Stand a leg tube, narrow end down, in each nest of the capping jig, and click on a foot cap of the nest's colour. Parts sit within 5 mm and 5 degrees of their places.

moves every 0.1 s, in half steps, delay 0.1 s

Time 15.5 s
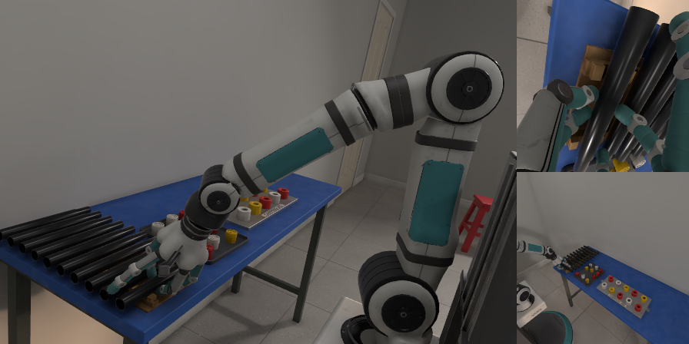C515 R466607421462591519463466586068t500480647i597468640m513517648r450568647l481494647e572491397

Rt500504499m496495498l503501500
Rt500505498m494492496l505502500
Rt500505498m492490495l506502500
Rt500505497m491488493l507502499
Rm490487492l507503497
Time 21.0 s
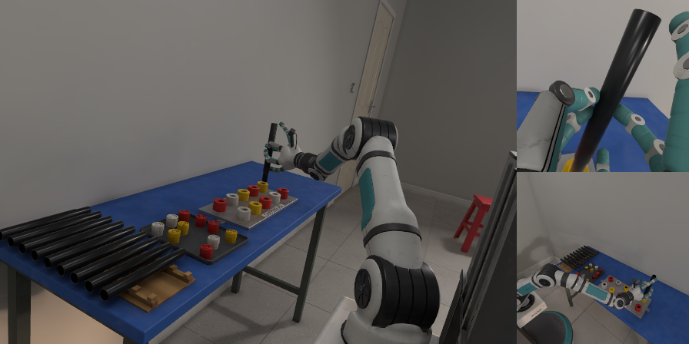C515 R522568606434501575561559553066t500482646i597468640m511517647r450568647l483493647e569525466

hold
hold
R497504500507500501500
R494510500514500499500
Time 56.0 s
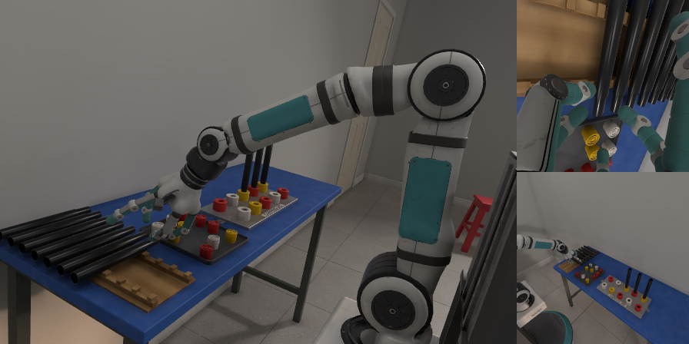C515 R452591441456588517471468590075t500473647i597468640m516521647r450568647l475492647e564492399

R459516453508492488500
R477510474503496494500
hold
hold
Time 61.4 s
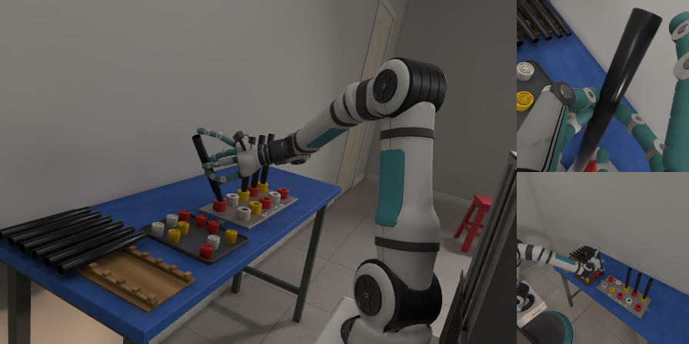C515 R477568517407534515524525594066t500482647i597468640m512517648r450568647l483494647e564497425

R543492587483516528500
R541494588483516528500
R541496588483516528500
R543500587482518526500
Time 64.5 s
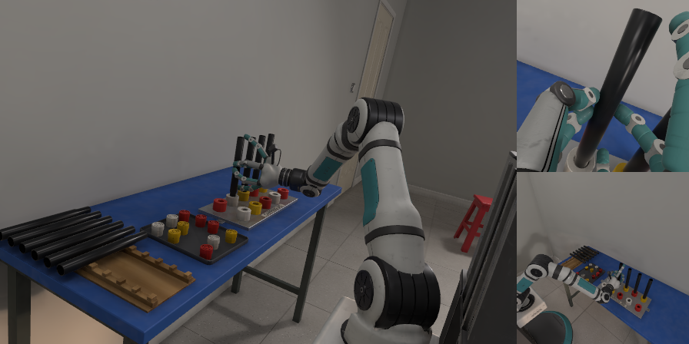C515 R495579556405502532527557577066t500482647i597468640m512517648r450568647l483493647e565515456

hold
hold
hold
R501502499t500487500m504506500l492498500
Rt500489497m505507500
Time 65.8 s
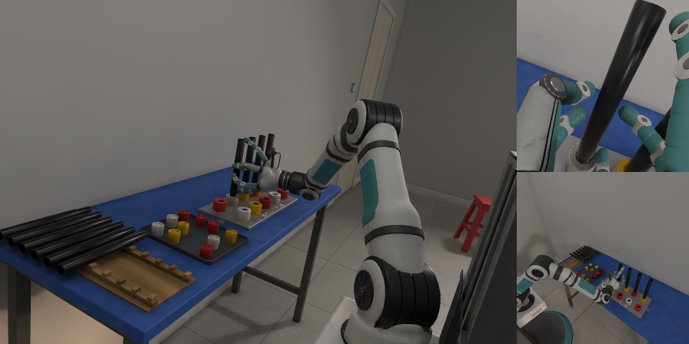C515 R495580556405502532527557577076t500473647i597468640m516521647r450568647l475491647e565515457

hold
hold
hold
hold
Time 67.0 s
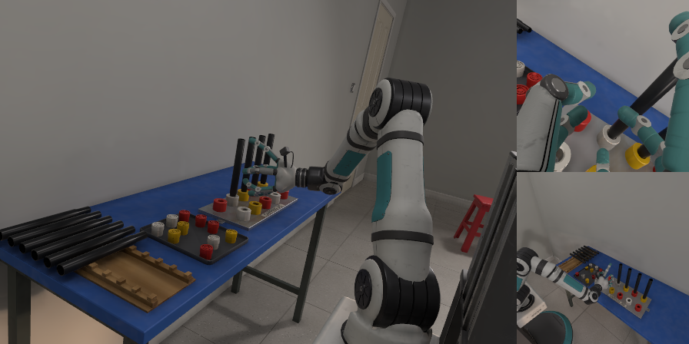C515 R503575530404519522528539588076t500473647i597468640m515522646r450568647l475491647e570501436

R468486404517482472500
R463488407516482474500
R460490410517484475500
R457492410517484475500
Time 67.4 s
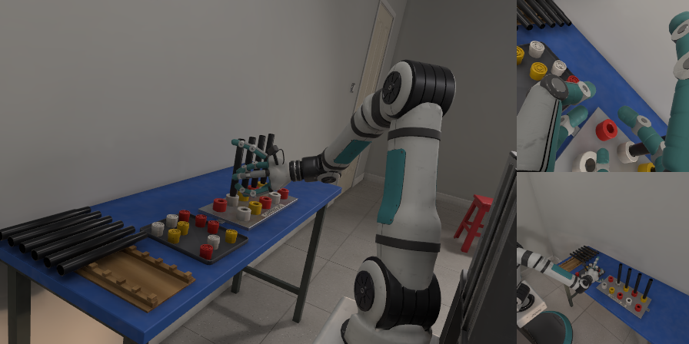C515 R495574509408535515523521595076t500473647i597468640m515522646r450568647l475491647e569494417

R454492410516484474500
R452494413517484472500
R449496416518484474500
R449498416517486475500
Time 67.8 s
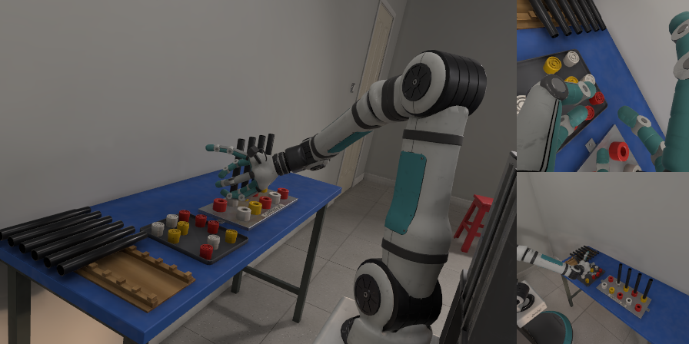C515 R484573489415552510514504599076t500473647i597468640m515522646r450568647l475491647e571491401

R448498418516486474500
R445500418516484474500
R442502421517484475500
R441504422517484475500
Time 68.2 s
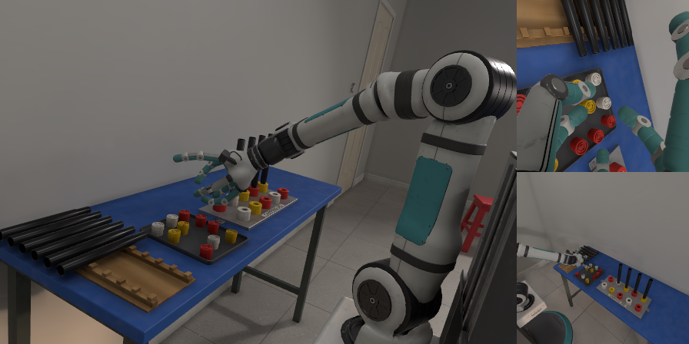C515 R472574471426567509503489599076t500473647i597468640m515522646r450568647l475491647e576491392

R439506424516484474500
R439512424516484474500
R437516427517484475500
R435518428517486475500
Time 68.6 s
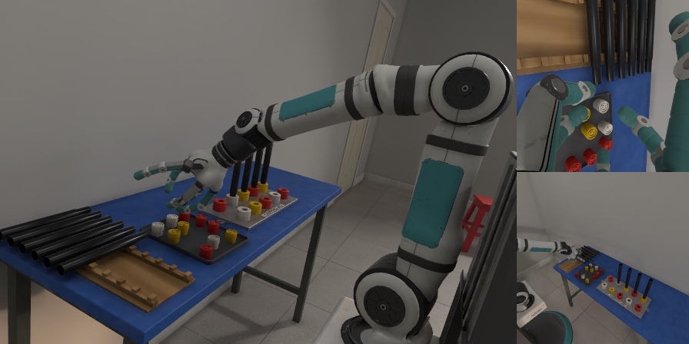C515 R458577454440579511488477597076t500473647i597468640m515522646r450568647l475491647e575491395

R434524433517486475500
R433532437516484474500
R432542447516484474500
R437552459516486477500
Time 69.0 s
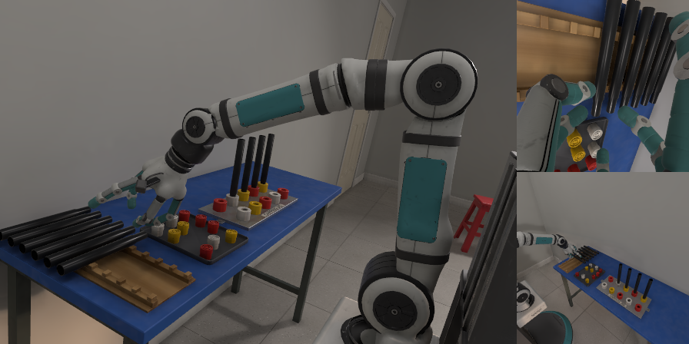C515 R443585440456588516471469591076t500473647i597468640m515522646r450568647l475491647e561492400

R453552477512490484500
R470544492507494490500
R486522501
R499506501
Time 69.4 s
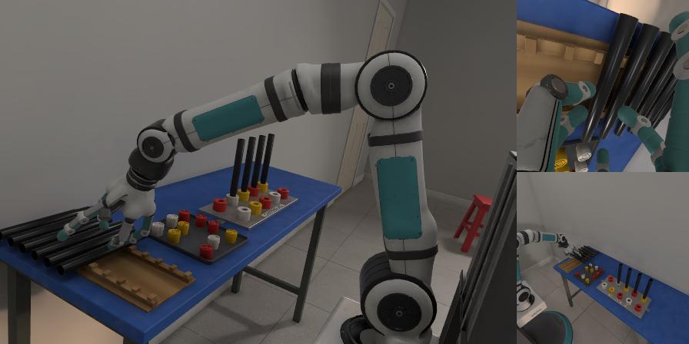C515 R435594437463591519464467587076t500473647i597468640m515522646r450568647l475491647e548495403

hold
hold
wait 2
R503498503
R504498504
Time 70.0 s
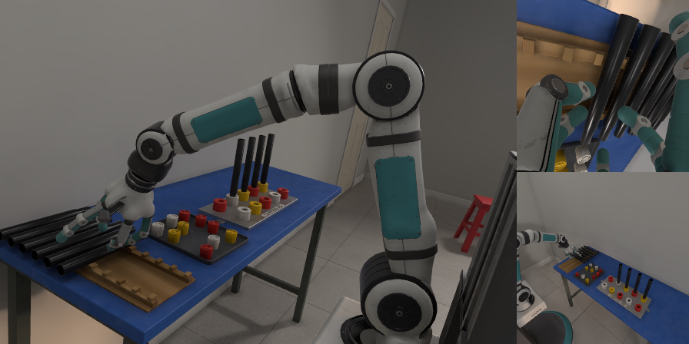C515 R435594437463591519464467587076t500473647i597468640m515522646r450568647l475491647e548495403

R504498504
hold
hold
R492518503503498500500
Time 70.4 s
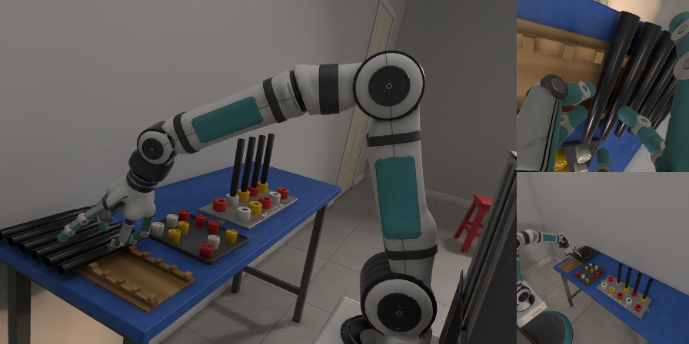C515 R435594437463591519464467587076t500473647i597468640m515522646r450568647l475491647e549495403

R483538507503496500500
R482544508
R485540511
R489530509
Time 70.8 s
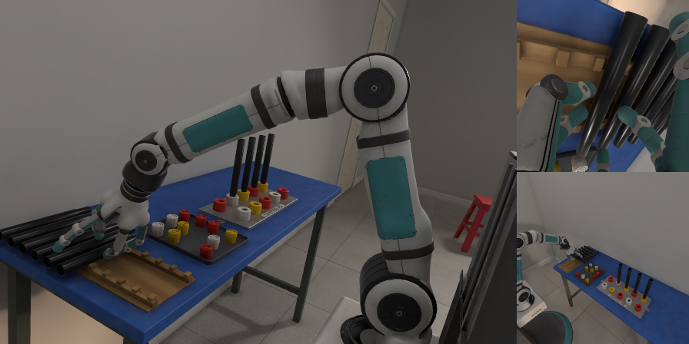C515 R432603439463591520462466586076t500473647i597468640m515522646r450568647l475491647e541498405

R493520505
R497510503
hold
hold
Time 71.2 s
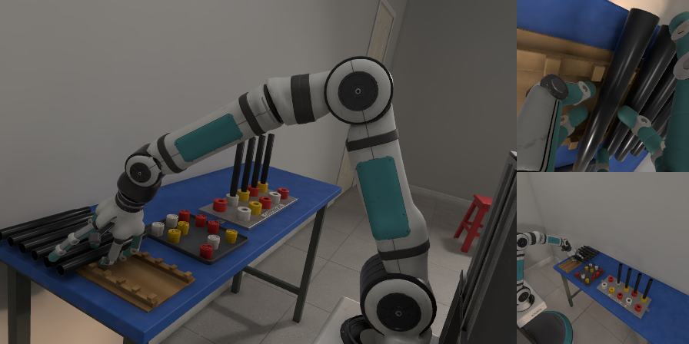C515 R430607440463591520462466586076t500473647i597468640m515522646r450568647l475491647e539499405

hold
Rt500508500m495493500l508503500
hold
Rm496494500
hold
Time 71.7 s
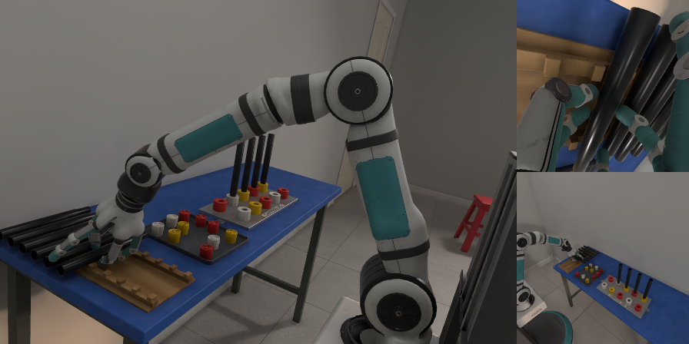C515 R430607440463591520462466586068t500480647i597468640m512517647r450568647l480493647e539499405

Rt500504499m496494499l504502499
Rt500505498m495492497l505502498
Rt500506497m493490496l506503498
Rt500506497m492488493l506503497
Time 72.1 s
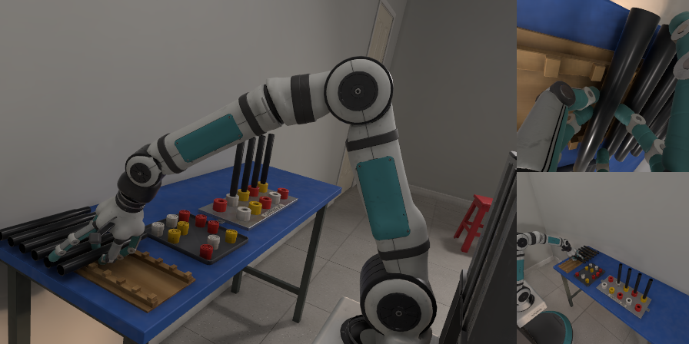C515 R430607440463591520462466586067t500481647i597468640m512517648r450568647l482494647e539499405

Rt500506497m491486492l506503497
Rl506503496
hold
hold
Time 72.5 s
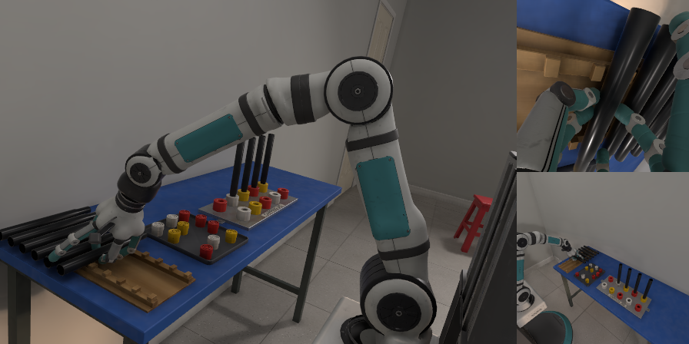C515 R430607440463591520462466586066t500482646i597468640m512517648r450568647l483494647e539499405

R504472504499502501500
R509446514495504506500
R518432527489508515500
R526432543484514523500
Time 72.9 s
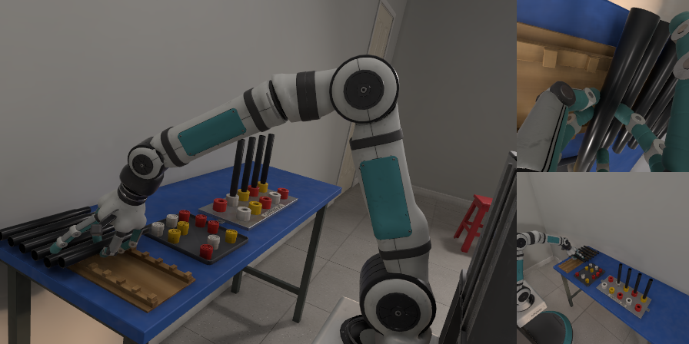C515 R431601441461590519464466587066t500482646i597468640m512517648r450568647l483494646e542497405

R533436554483516528500
R537444560482516526500
R540452566480516528500
R542458567482516529500
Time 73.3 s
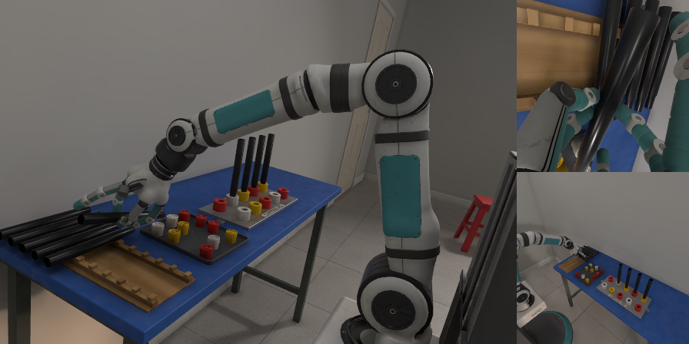C515 R438586453444582512482474595066t500482646i597468640m512517648r450568647l483494646e557493405

R543462569483516528500
R542466570482516526500
R542470573480516528500
R543474571480516528500
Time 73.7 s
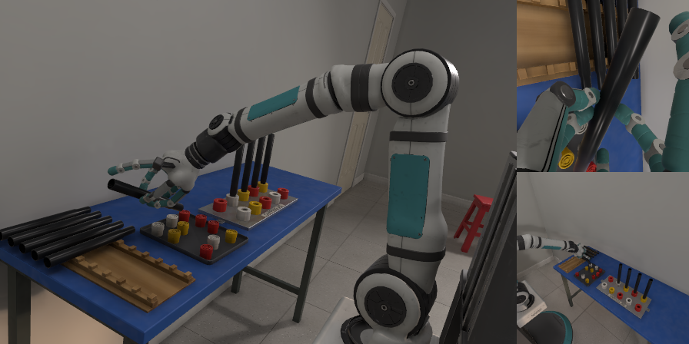C515 R446578469429570509499486599066t500482646i597468640m512517648r450568647l483494646e563492405

R543474571483516528500
R545476573483516528500
R545480573480518528500
R544482574480518528500
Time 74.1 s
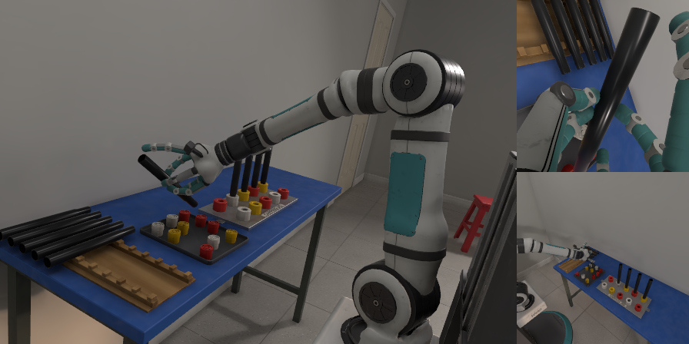C515 R455573483418557509511499599066t500482646i597468640m512517648r450568647l483494646e564492407

R544482574482516526500
R545484573482516526500
R545488573483516528500
R544488574483516528500
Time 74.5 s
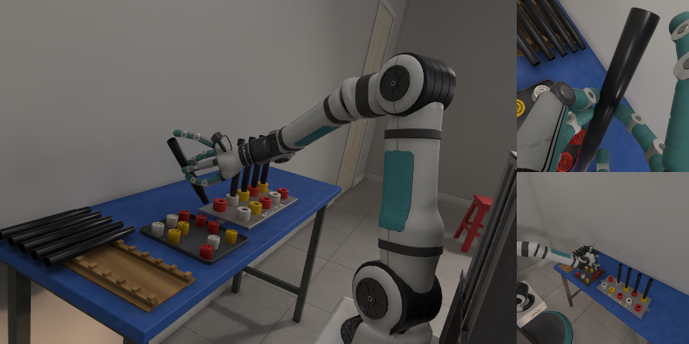C515 R465568502409538514522520595066t500482646i597468640m512517648r450568647l483494646e563494416

R544490574482516529500
R542492573480516528500
R544494574482518526500
R545496573483518528500
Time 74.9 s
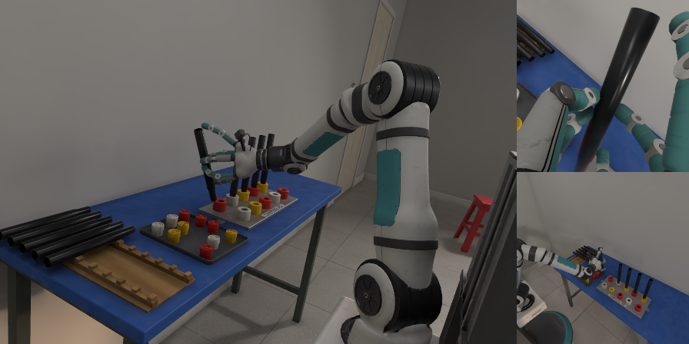C515 R475566519404520521527539588066t500482646i597468640m512517648r450568647l483494646e563497427

R545500573482516529500
R542504570482516526500
R536508559488512519500
R526510543493508510500
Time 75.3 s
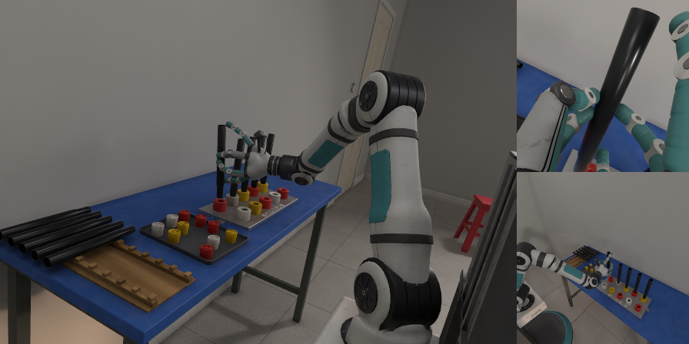C515 R484566535405505531528556578066t500482646i597468640m512517648r450568647l483494646e563502438

R514506523497504506500
hold
R501498499
hold
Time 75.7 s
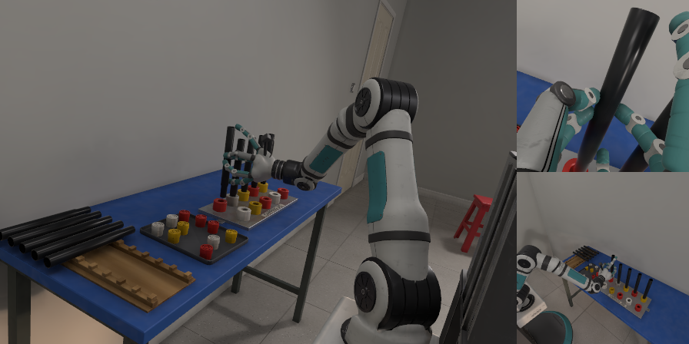C515 R487568540405502533527558577066t500482646i597468640m512517648r450568647l483494646e563504441

hold
hold
R500498497
R498498496
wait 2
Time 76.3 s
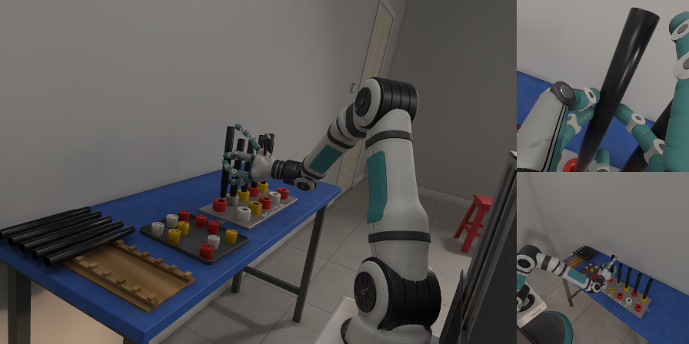C515 R486568540406502533528558577066t500482646i597468640m512517648r450568647l483494646e563504441

hold
R498506496500500503500
R497514497500500506500
R497516497
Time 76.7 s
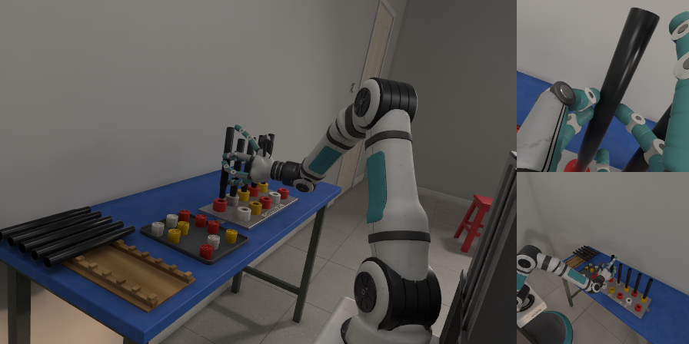C515 R486570539406500533527559577066t500482646i597468640m512517648r450568647l483494646e563505442

R500514497500498503500
R500516497
R501516499
hold
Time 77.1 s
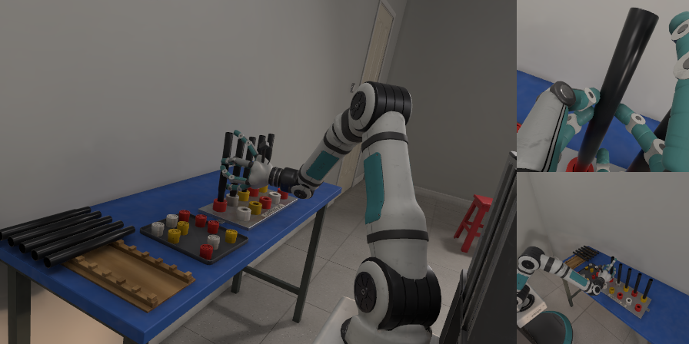C515 R486573539405499532525559577066t500482646i597468640m512517648r450568647l483494646e562506445

hold
R501498499
hold
R501500499
R501512499
R501524499
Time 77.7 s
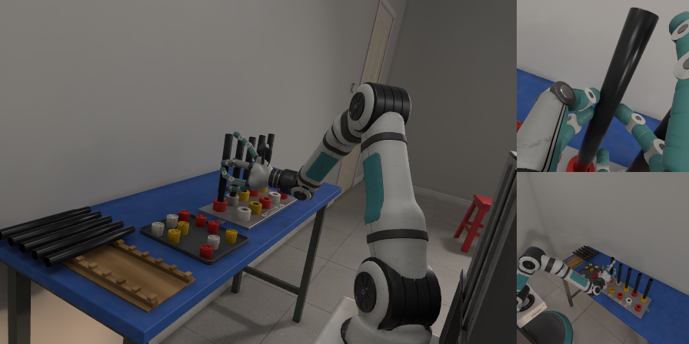C515 R486575539405499532525559577066t500482646i597468640m512517648r450568647l483494646e562507446

R501526499
R501522499
R501514499
hold
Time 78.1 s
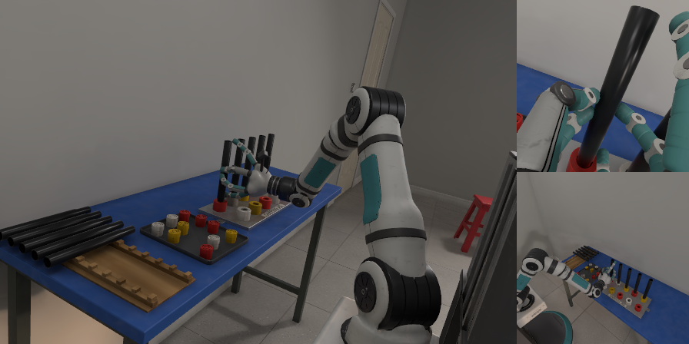C515 R486580539405499532525559577066t500482646i597468640m514516648r450568647l484494646e561509448

hold
Rt500490500m503504500l492498499
Rt500488498m505507500
R500500497t500489497m504507499l492498499
Rt500493499m503506500l491497500
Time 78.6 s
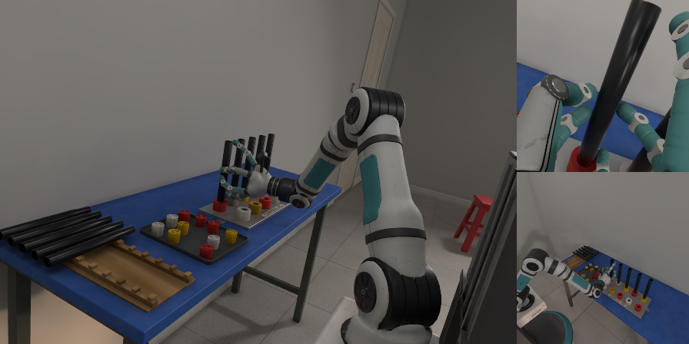C515 R486580539405499532525559577077t500472645i597468640m517520648r450568647l478491644e561509449

Rt500500502m499502500l495499502
Rt500503502m498500499l498500502
Rl501501502
hold
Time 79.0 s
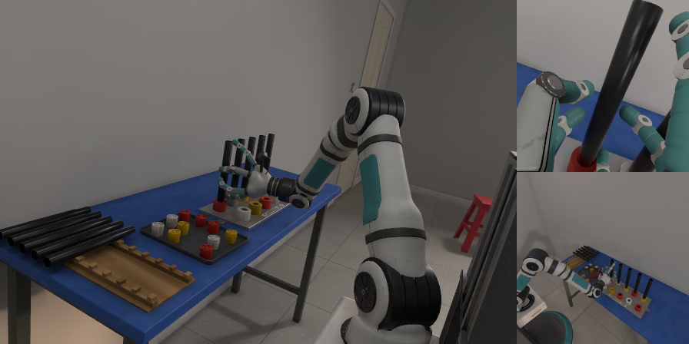C515 R486580539405499532525559577077t500472646i597468640m516522647r450568647l473490646e561509449

Rl502501500
Rt500501501l501501500
hold
hold
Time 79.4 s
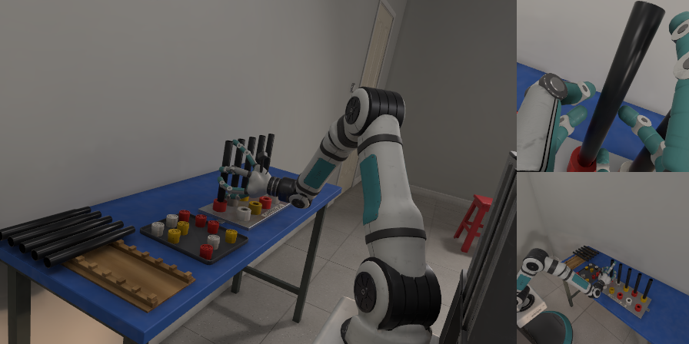C515 R486580539405499532525559577076t500474647i597468640m516521647r450568647l475491647e561509449

hold
hold
hold
R521496489
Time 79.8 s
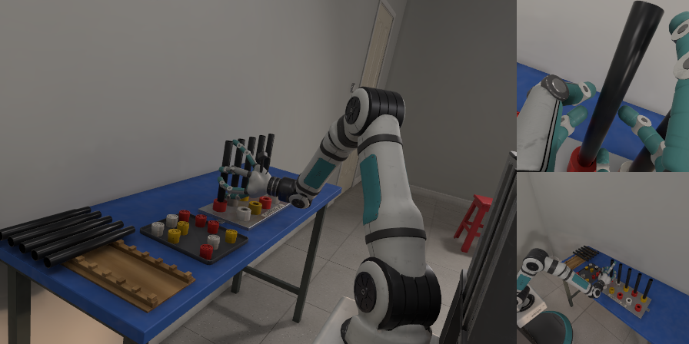C515 R486580539405499532525559577075t500474647i597468640m516521647r450568647l475492647e561509449

R541492478501500499500
R546484455507496490500
R539482433513490482500
R521482420516486477500
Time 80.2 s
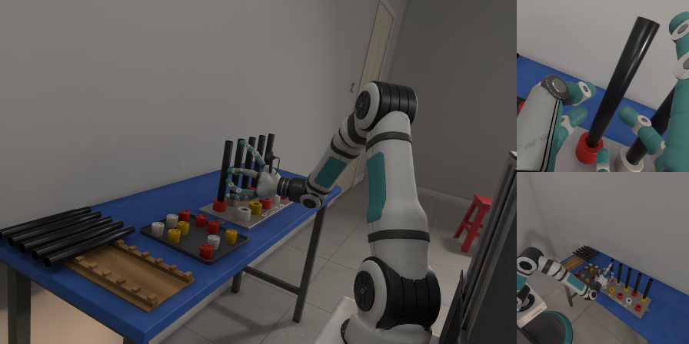C515 R494578530404504529527553580075t500474647i597468640m516521647r450568647l475492647e566503440

R501482415517484472500
R484484416518484474500
R474486418518484474500
R467488420517484472500
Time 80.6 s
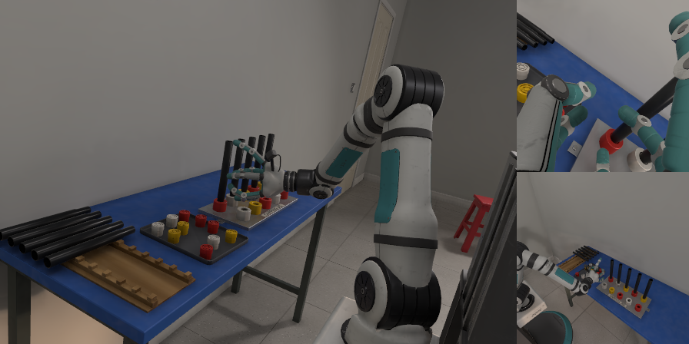C515 R492575511404520520526536590075t500474647i597468640m516521647r450568647l475492647e567496423

R462488420517484472500
R458490424518484474500
R456492426517484475500
R452494427516484474500
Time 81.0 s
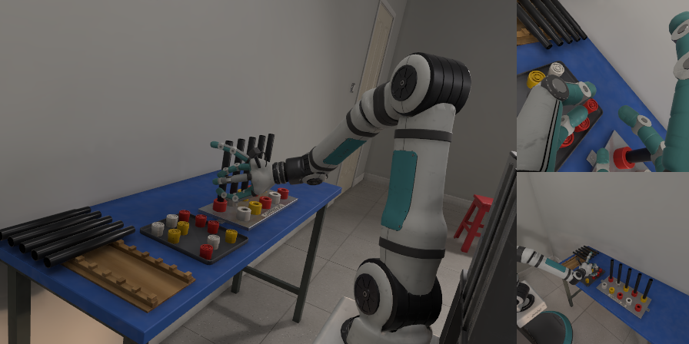C515 R483574494408538513521518596075t500474647i597468640m516521647r450568647l475492647e569492407

R451494429517484472500
R450496430517486472500
R447496431517486475500
R444498434517484475500
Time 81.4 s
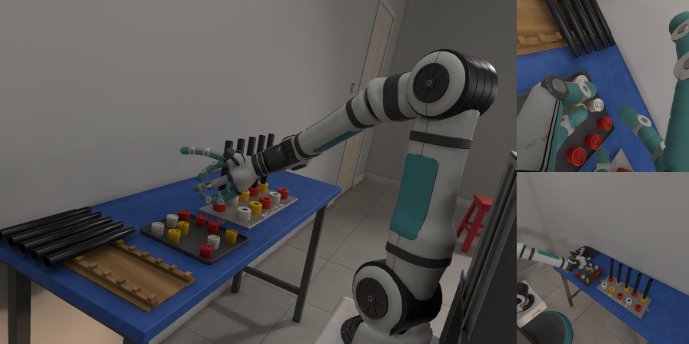C515 R471574478417555510512501599075t500474647i597468640m516521647r450568647l475492647e572491397

R443500435517484472500
R441502437517484472500
R441504437517484475500
R440508438517486475500
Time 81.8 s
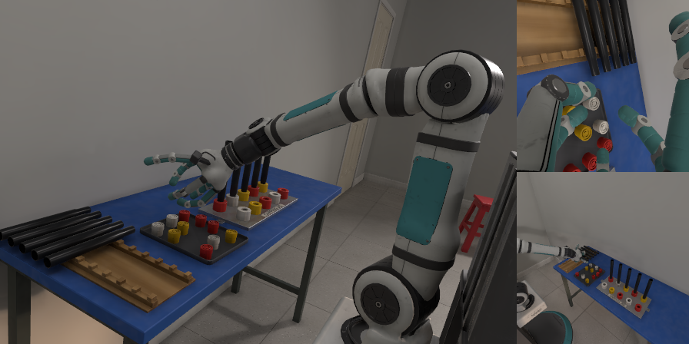C515 R458575463429570509499487599075t500474647i597468640m516521647r450568647l475492647e573491396

R439512439517486475500
R436516442516484474500
R436518445517484472500
R435524450518486474500
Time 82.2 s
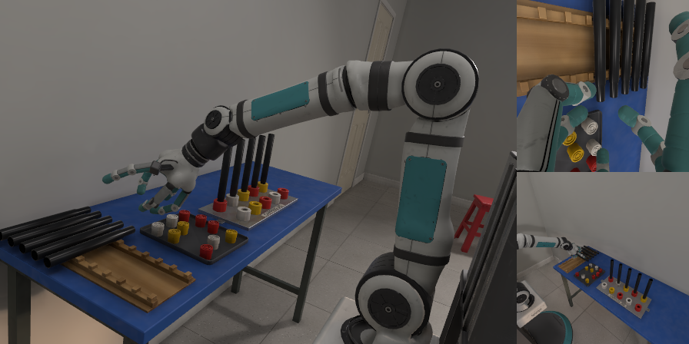C515 R444579450443582512484475596075t500474647i597468640m516521647r450568647l475492647e565492401

R437532454517486475500
R439542464517486475500
R442548472517486475500
R455548487512488481500
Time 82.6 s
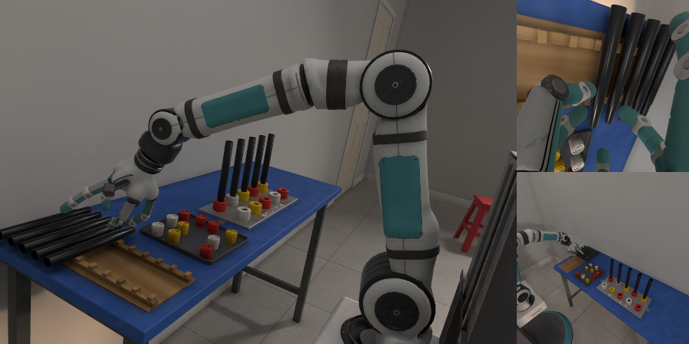C515 R430588442459589518468468589075t500474647i597468640m516521647r450568647l475492647e547496404

R472540499507492490500
R490522502
hold
hold
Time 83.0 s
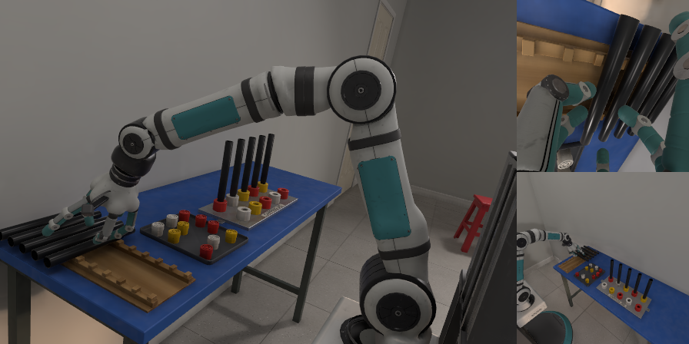C515 R426595441463591519464467587075t500474647i597468640m516521647r450568647l475492647e540498405

hold
R501498501
hold
R503498503
R503498506
hold
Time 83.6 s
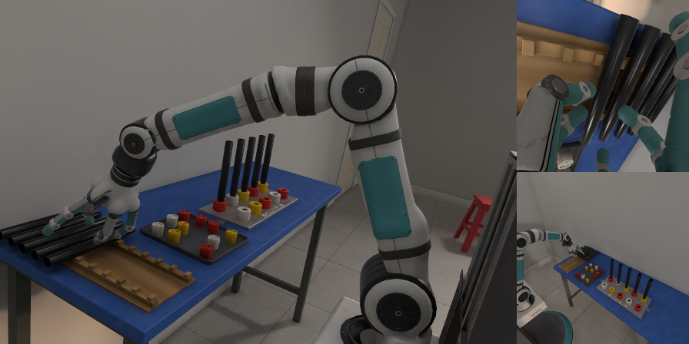C515 R426594442463591519464467587075t500474647i597468640m516521647r450568647l475492647e540498405

hold
hold
R494516503501500499500
R486536506503500500500
R482544508
